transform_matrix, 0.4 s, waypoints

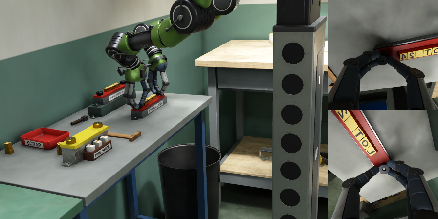R 449 -125 52, 0 -1 -100, 89 -45 0, 17, tips 0 -17 144, 12 16 146, -12 17 146. L 451 47 51, 0 0 -100, -30 -95 0, 15, tips 0 17 144, 12 -15 146, -12 -17 146. Base. Camera -351 1432 519, 43 -85 -30, -90 -43 -6
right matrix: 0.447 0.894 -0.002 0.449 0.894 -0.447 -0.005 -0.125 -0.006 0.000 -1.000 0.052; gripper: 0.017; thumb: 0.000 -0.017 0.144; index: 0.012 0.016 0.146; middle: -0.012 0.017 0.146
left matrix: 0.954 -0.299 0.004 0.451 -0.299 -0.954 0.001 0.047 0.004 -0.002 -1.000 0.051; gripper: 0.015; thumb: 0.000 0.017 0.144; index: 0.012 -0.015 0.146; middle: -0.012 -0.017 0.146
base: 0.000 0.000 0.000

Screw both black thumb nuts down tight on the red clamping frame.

right matrix: 0.989 0.147 -0.001 0.450 0.147 -0.989 -0.007 -0.125 -0.002 0.006 -1.000 0.052; gripper: 0.001; thumb: 0.000 -0.005 0.139; index: 0.012 0.007 0.142; middle: -0.012 0.006 0.142
left matrix: 0.338 -0.941 0.001 0.448 -0.941 -0.338 -0.002 0.048 0.002 0.000 -1.000 0.051; gripper: 0.001; thumb: 0.000 0.009 0.141; index: 0.012 -0.009 0.144; middle: -0.012 -0.008 0.143
